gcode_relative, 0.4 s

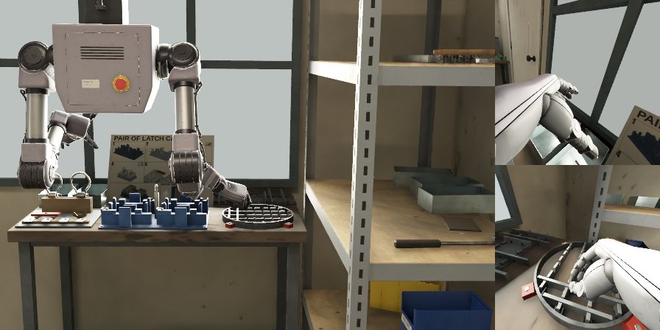R 276 -395 48, 54 -10 -84, -1 -99 11, 9, tips 15 35 124, 22 59 126, 5 59 125, -12 42 58, -27 39 53. L 449 200 256, 75 -25 -61, -46 -86 -22, 96, tips 15 12 123, 26 -105 124, 5 -106 125, -16 -106 122, -40 -102 103. Base. Camera -1845 -381 589, 98 -2 -18, -2 -100 1

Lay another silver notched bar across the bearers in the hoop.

T1 G91 G1 X70.4 Y-48.0 Z15.0 A1.0 B0.0 C0.4 S10.6
T1 M100 (index) -0.1 1.1 0.0
T1 M100 (ring) 0.2 -1.2 4.5
T1 M100 (little) 0.5 -1.1 4.4
